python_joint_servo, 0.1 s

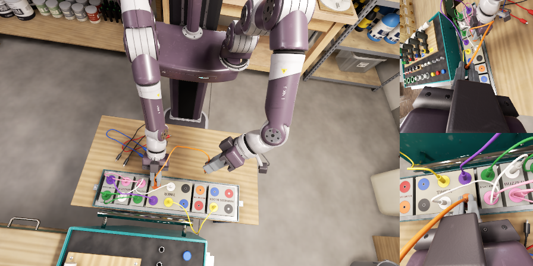R joints -17 24 74 53 -135 14 148, 562 -72 63, 64 2 -77, 4 -100 0, 11. L joints 7 30 7 96 -122 -49 9, 538 109 279, 27 -61 -75, -75 35 -56, 11. Torso joints 806. Base. Camera 706 28 873, -42 6 -90, -8 99 11
right.servo_j([-0.300, 0.424, 1.297, 0.919, -2.364, 0.240, 2.585])
right.gripper.move(0.011)
left.servo_j([0.129, 0.531, 0.129, 1.684, -2.137, -0.854, 0.150])
left.gripper.move(0.011)
torso.move(0.806)
base.move(0.000, 0.000, 0.000)

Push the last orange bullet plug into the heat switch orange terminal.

right.servo_j([-0.297, 0.455, 1.313, 0.870, -2.342, 0.231, 2.560])
right.gripper.move(0.000)
left.servo_j([0.129, 0.538, 0.118, 1.682, -2.142, -0.859, 0.159])
left.gripper.move(0.000)
torso.move(0.803)
